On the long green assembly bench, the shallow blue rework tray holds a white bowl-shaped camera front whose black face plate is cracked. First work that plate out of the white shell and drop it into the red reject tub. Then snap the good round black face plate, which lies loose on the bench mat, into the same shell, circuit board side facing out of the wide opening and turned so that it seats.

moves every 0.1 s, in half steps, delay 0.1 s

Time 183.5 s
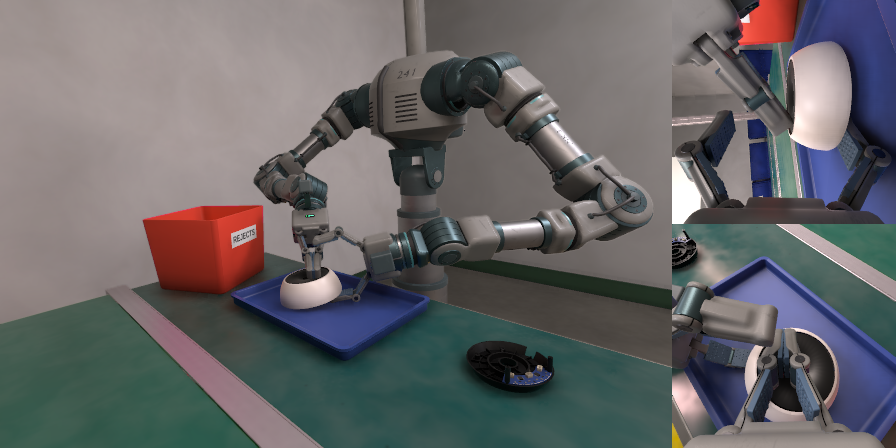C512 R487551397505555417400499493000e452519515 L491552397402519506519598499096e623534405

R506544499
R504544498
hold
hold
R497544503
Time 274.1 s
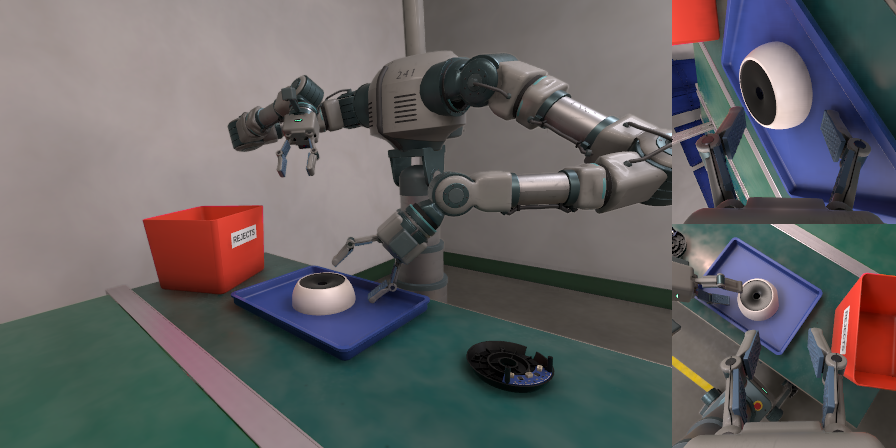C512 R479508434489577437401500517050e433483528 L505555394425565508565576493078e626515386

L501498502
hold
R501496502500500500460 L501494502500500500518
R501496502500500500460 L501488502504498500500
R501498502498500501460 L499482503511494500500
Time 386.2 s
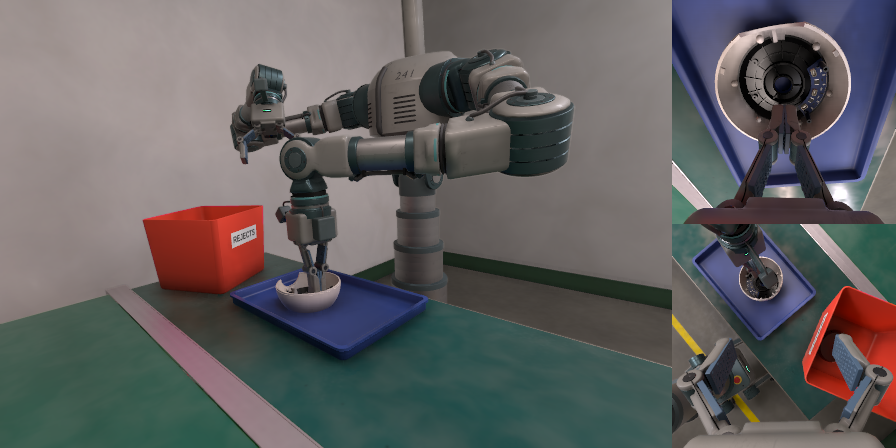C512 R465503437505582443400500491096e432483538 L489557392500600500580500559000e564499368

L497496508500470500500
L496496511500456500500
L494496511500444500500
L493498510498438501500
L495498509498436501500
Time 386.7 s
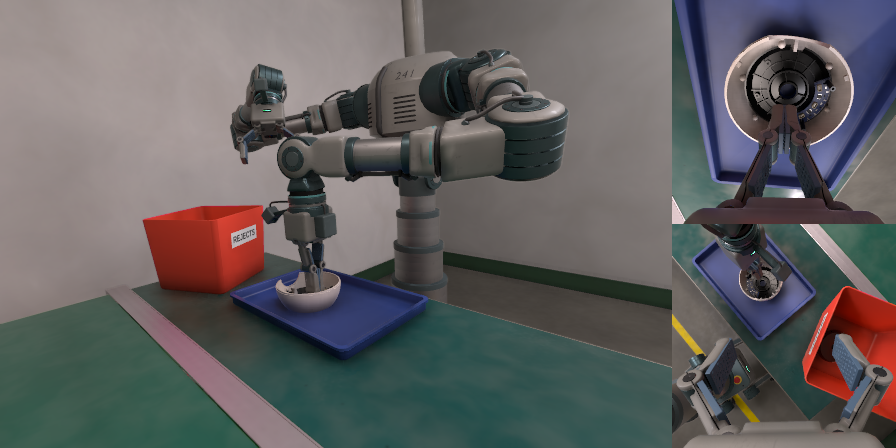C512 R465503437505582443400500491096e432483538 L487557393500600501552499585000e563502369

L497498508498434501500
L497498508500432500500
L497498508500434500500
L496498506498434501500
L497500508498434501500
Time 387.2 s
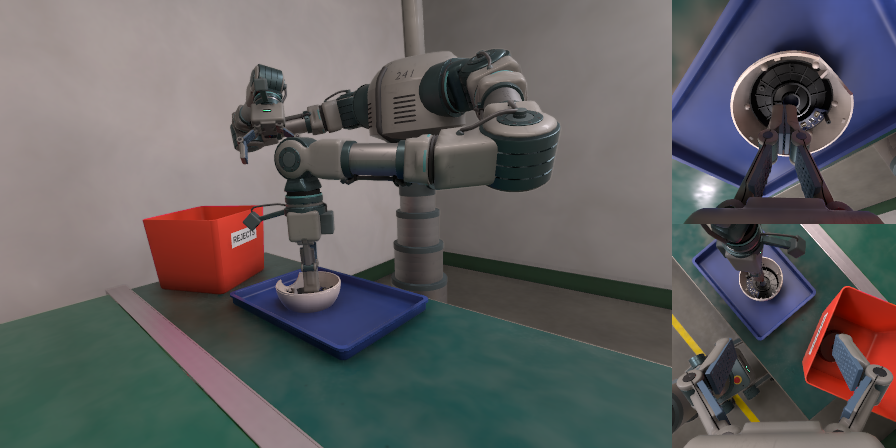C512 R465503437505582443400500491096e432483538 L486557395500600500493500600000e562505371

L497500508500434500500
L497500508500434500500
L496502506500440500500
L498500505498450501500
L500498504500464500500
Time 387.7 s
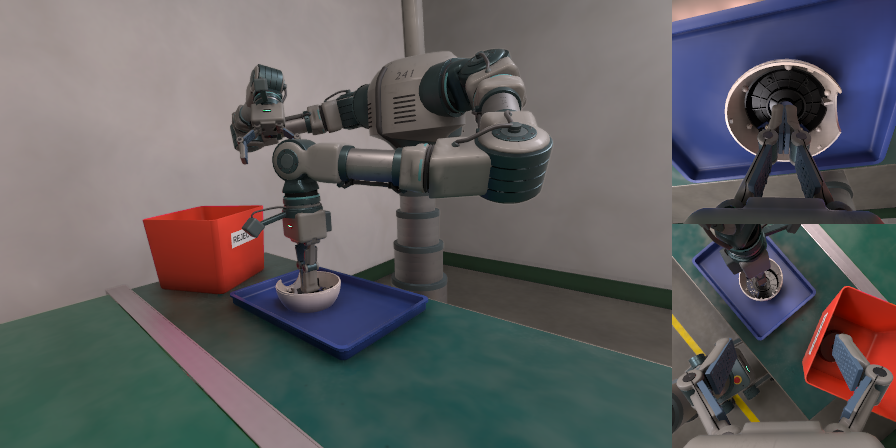C512 R465503437505582443400500491096e432483538 L484558396500600500438500579000e561509373

L500498504500478500500
L501498502500490500500
hold
hold
hold
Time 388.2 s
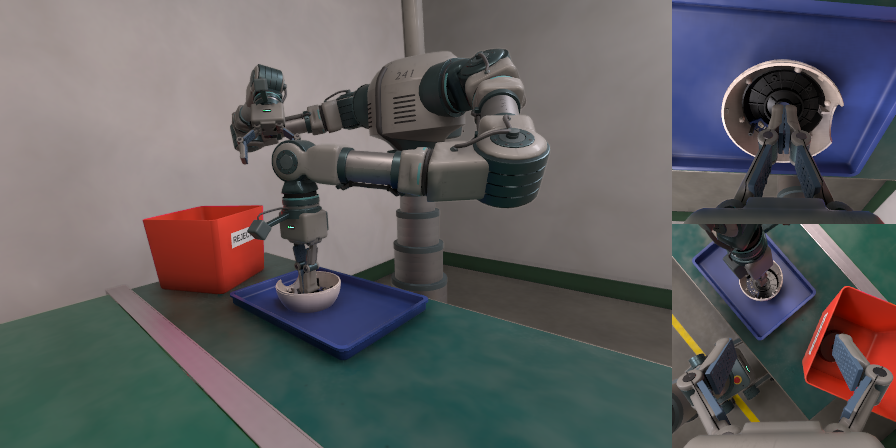C512 R465503437505582443400500491096e432483538 L484558397500600501428499569000e561510374

L501500502500500500540
L501502502500500500540
L501508502498500501540
L501512502498500501540
L503514501500500500531
L503512501
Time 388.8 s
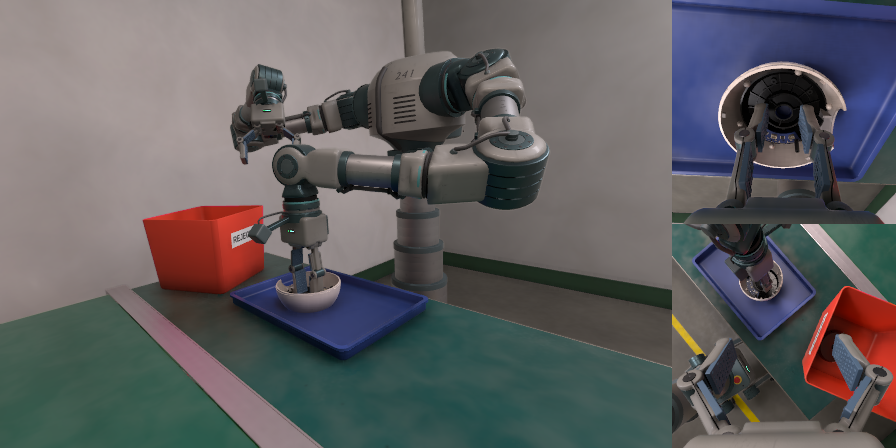C512 R465503437505582443400500491096e432483538 L484561397500600500428500569052e561511374

L501508502
L501504502
L501504502
hold
hold
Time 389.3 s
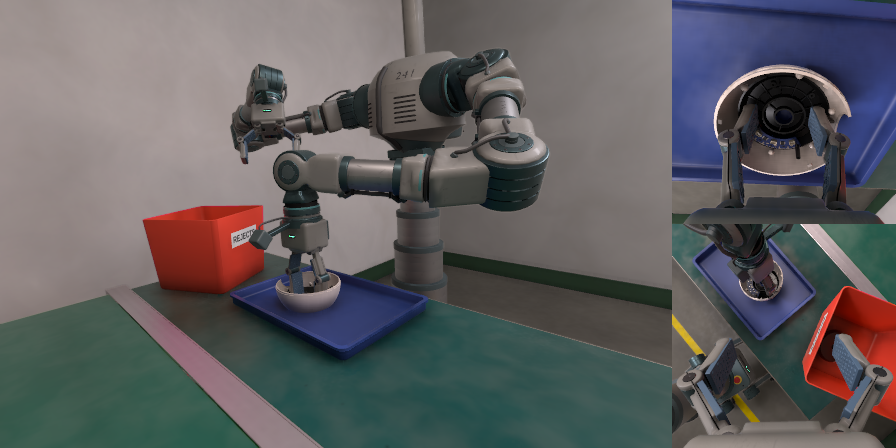C512 R465503437505582443400500491096e432483538 L484562397500600500428500569054e561511374

L503504501499500498490
L503504501499500498490
L503506501500500500490
L503508501500500500490
hold
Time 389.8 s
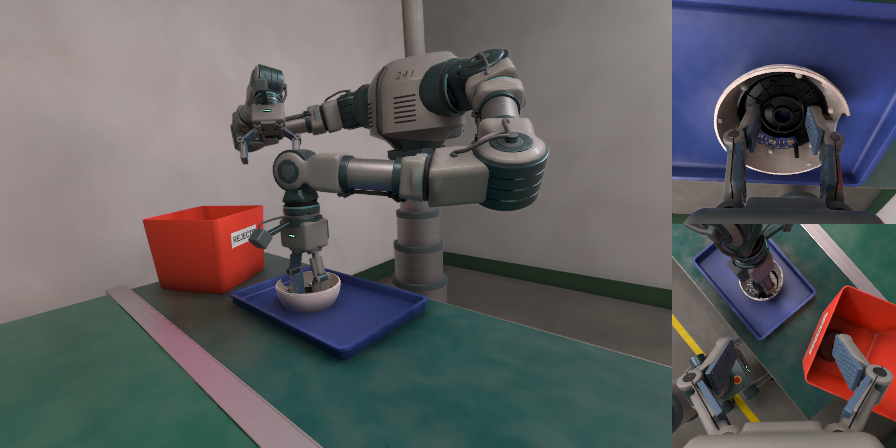C512 R465503437505582443400500491096e432483538 L484562397499600500428499569044e561511374

hold
hold
L503508501499500498492
hold
hold
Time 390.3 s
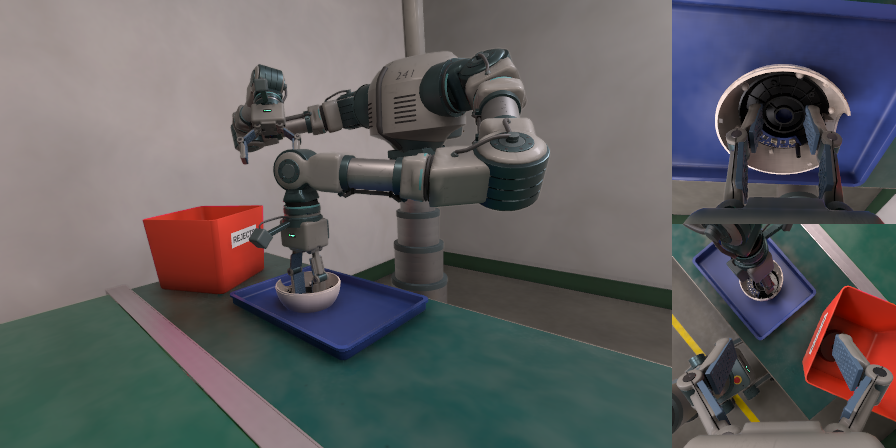C512 R465503437505582443400500491096e432483538 L484562397499600500428499569044e561511374

L503508501499494498500
L503508501499490498500
L501514502
L501520502
L501528502501498497500
L501532502
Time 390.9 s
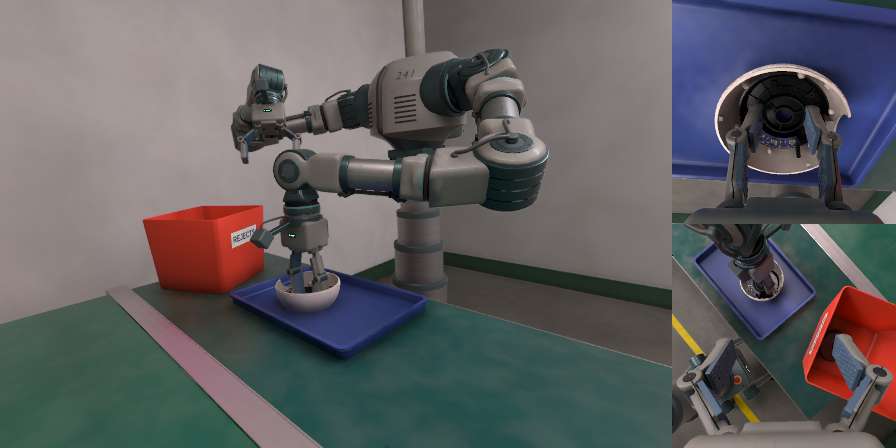C512 R465503437505582443400500491096e432483538 L484562397499600500425499566044e560512375

L501534502
hold
hold
L501522502
L503510501
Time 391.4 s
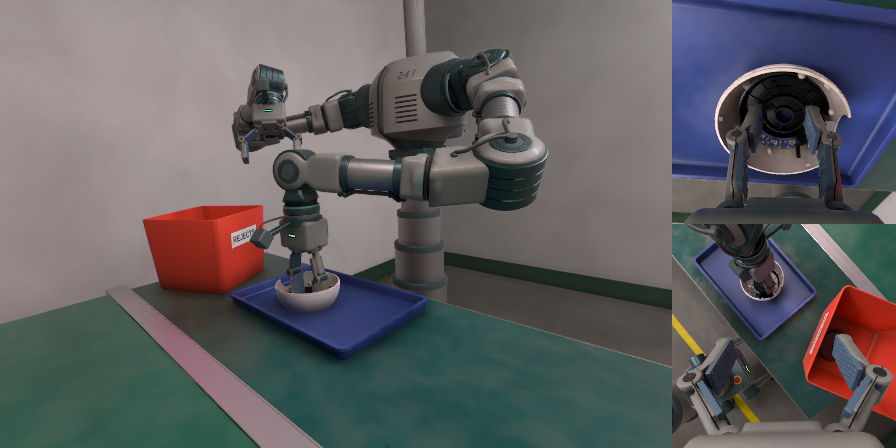C512 R465503437505582443400500491096e432483538 L484562397499600500425499566044e560512375

L503502501
L503496501
L501494502
L501492502
hold
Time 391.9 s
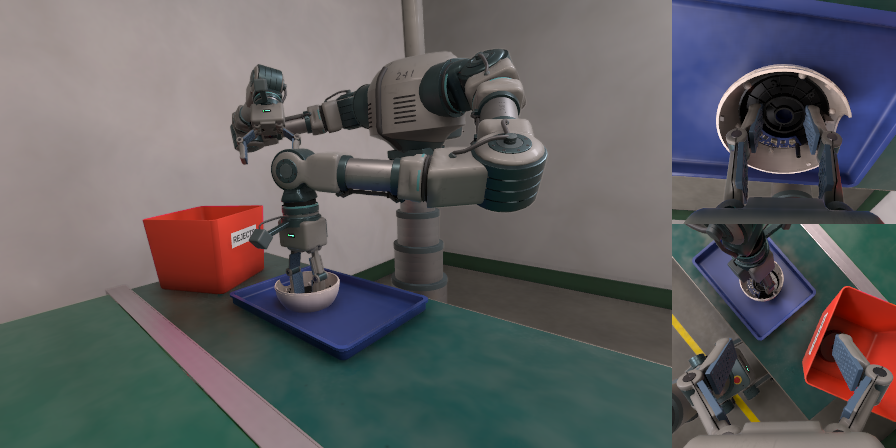C512 R465503437505582443400500491096e432483538 L484561397500600501424500565044e560511375

hold
hold
hold
L503502501
L503508501
L501508502
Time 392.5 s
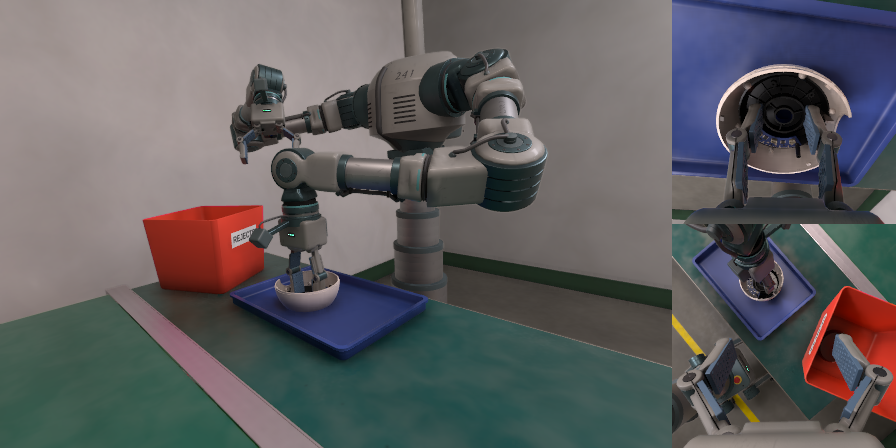C512 R465503437505582443400500491096e432483538 L484561397500600501424500565044e561511375

L501510502
L501514502
L501518502
L501524502
L502530504
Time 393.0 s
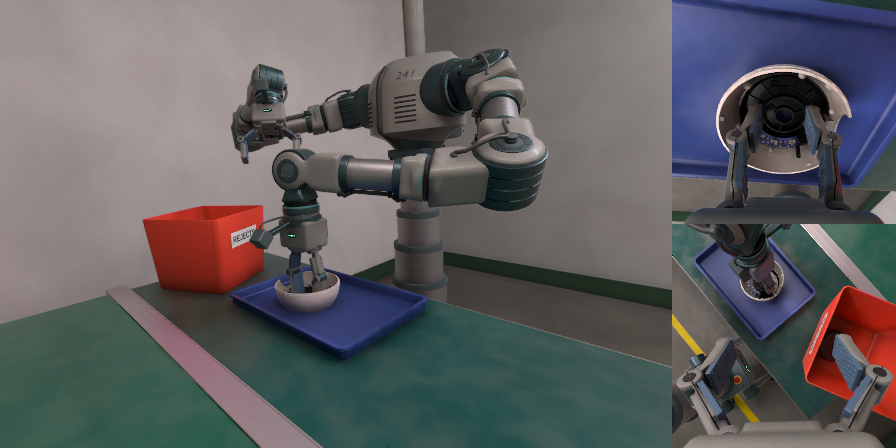C512 R465503437505582443400500491096e432483538 L484561397500600501424499565044e560512375

L500536504
L500540504
L500544504
L500546504
L500548504
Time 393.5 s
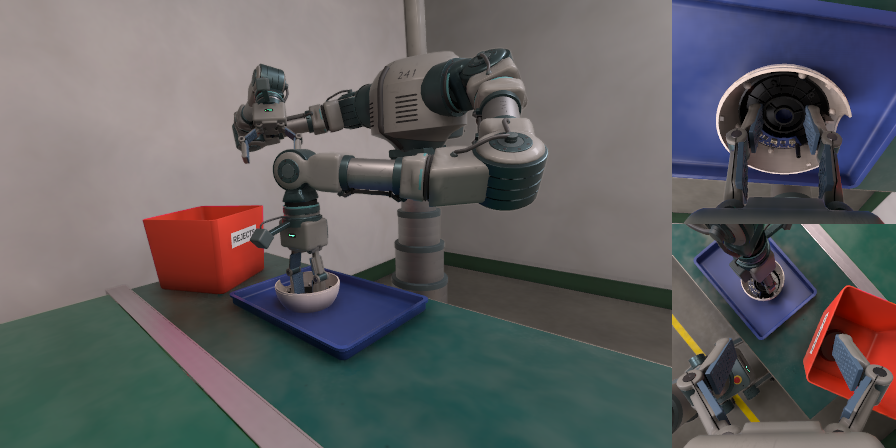C512 R466503438505582443400499491096e432483537 L484562397499600500424499565044e560512375

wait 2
L500546504
L502536504
L502526504
L502516504
L503510503
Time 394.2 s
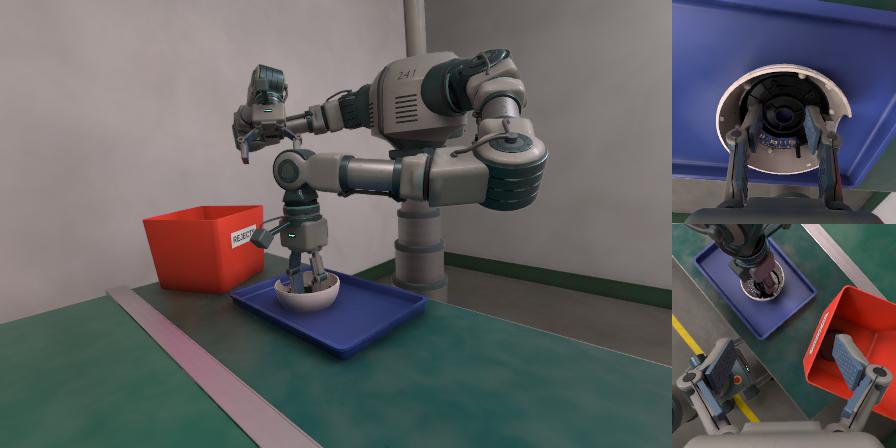C512 R465503437505582443400500491096e432483538 L484562397499600500424499565044e560512375

L503508503
L503508503499500498500
hold
hold
L501502502
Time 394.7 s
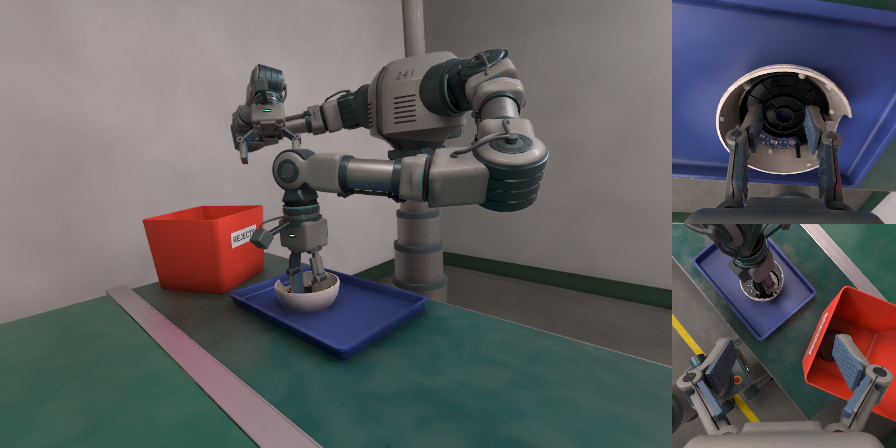C512 R465503437505582443400500491096e432483538 L484562397499600500424499565044e561512375

L503496501
L503494501
L501492502
hold
hold
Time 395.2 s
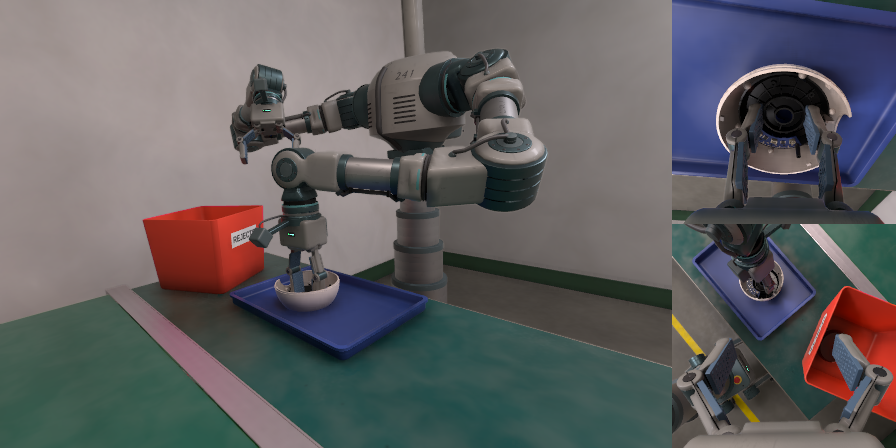C512 R465503437505582443400500491096e432483538 L484561397500600500424500565044e560511374

hold
L503502501
L503508501
L503508501
L503506501
hold
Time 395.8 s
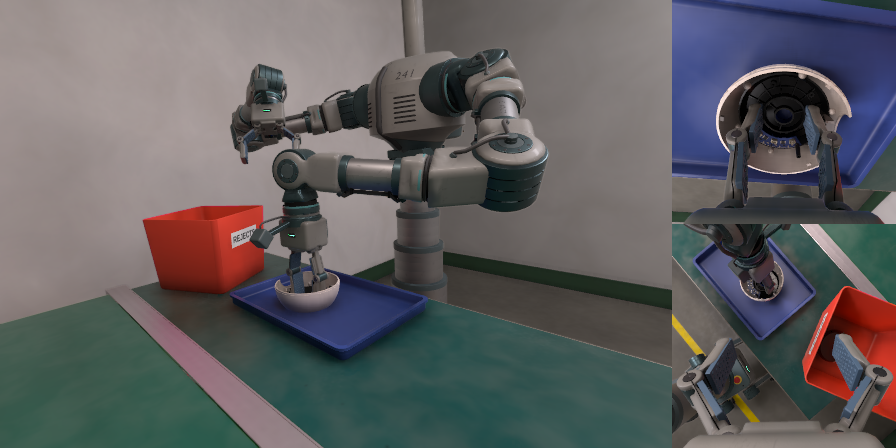C512 R465503437505582443400500491096e432483538 L484561397499600500424499566044e561512375

hold
L501506502499500498510
hold
hold
L503504501
L503502501
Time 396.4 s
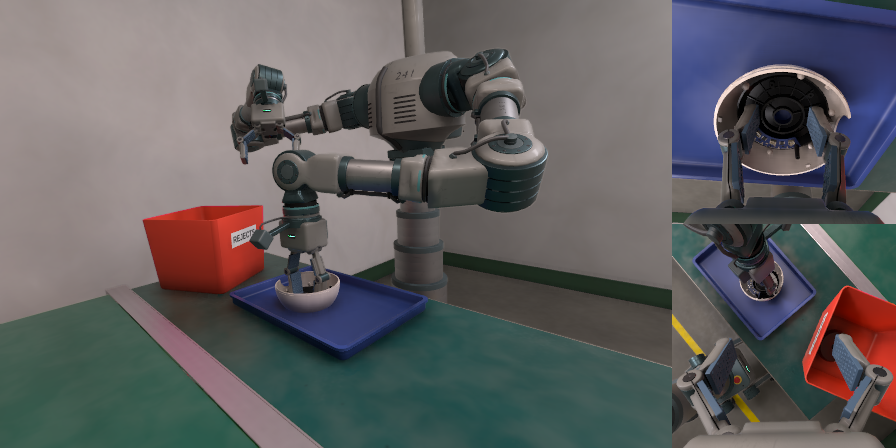C512 R465503437505582443400500491096e432483538 L484562397500600500424500566053e561512375

L503500501
L503488501
L503472501
L502456499
L503446497499500503500
L505440487497500508500
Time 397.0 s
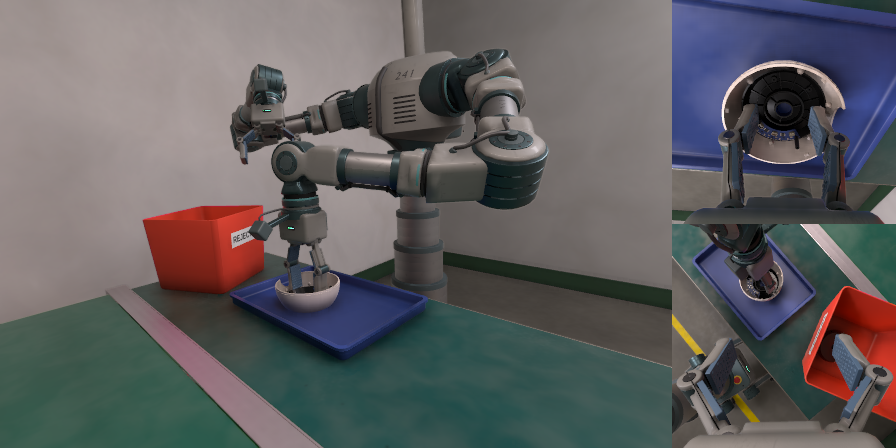C512 R465503437505582443400500491096e432483538 L484556397500600500424500566054e560509373

L508440474493500514500
L511442462489500520500
L514446454487500525500
L517448451486500528500
L516450453486500528500
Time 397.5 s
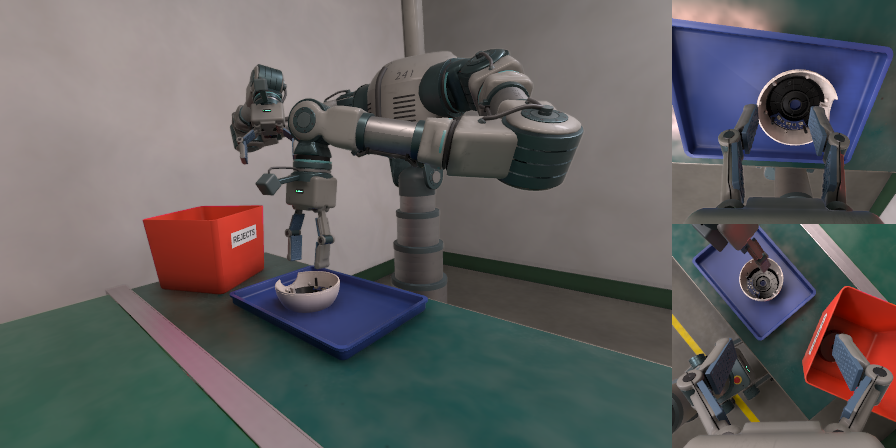C512 R465503437505582443400500491096e432483538 L487541387482598491425492566054e573502367

L513458461488500523500
L509470472492500517500
L504482485495500509500
hold
L501496502500500500500
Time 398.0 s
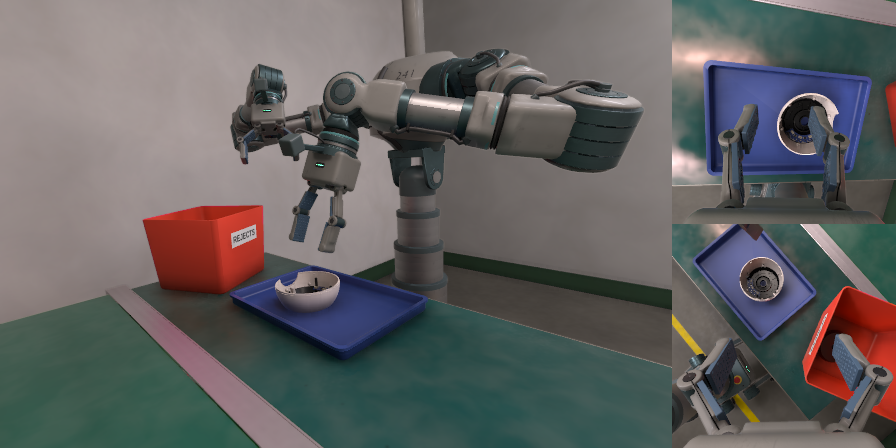C512 R465503437505582443400500491096e432483538 L489532379467593483427486567054e582499365

hold
hold
hold
hold
hold
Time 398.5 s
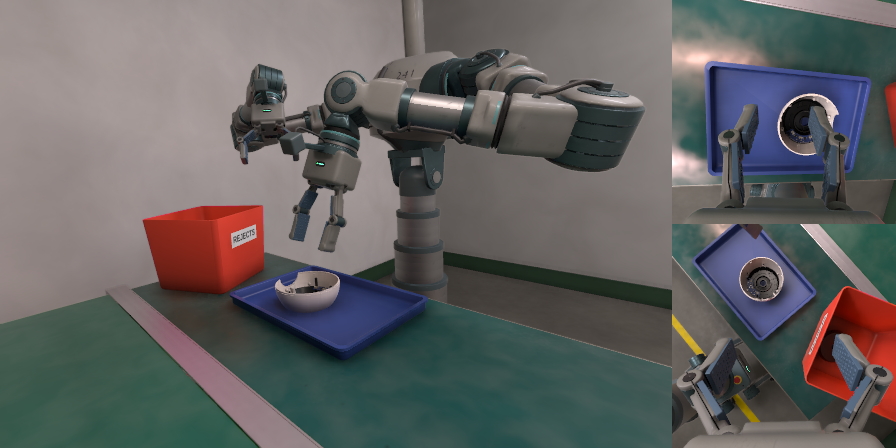C512 R465503437505582443400500491096e432483538 L489532379467593484427486567054e582499365

hold
hold
hold
hold
hold
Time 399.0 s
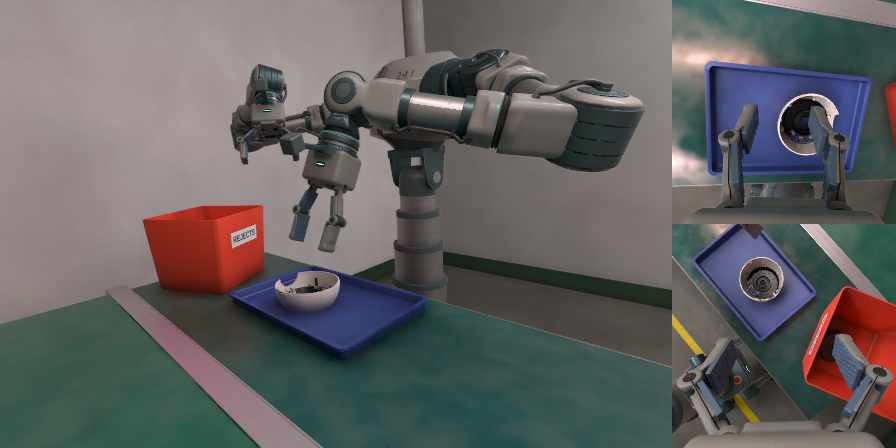C512 R465503437505582443400500491096e432483538 L489532379467593484427486567054e582499365

done
